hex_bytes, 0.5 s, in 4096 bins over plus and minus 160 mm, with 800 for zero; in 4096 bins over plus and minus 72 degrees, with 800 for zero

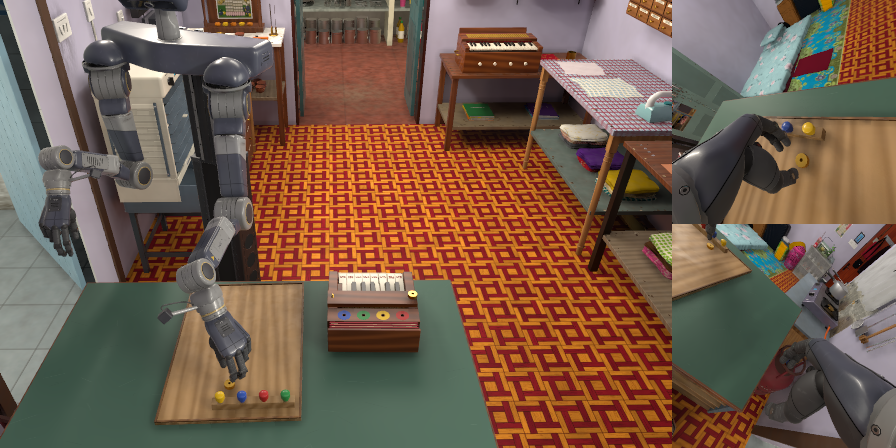R -738 892 1212, 0 100 0, 11 0 -99, 64, tips 15 7 125, 24 86 125, 6 86 125, -10 40 66, -22 39 59. L -253 998 857, 0 100 1, -68 -1 73, 34, tips 15 -22 125, 23 -72 126, 6 -71 126, -10 -40 66, -22 -39 60. Base. Camera 1890, 0 56 83, 100 0 0

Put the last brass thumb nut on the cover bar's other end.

8008008008008008005538008008008008008008008008008008008008008008008178028437FF7FE7F8A5C800800800800800800800800800800800800800800800800800800
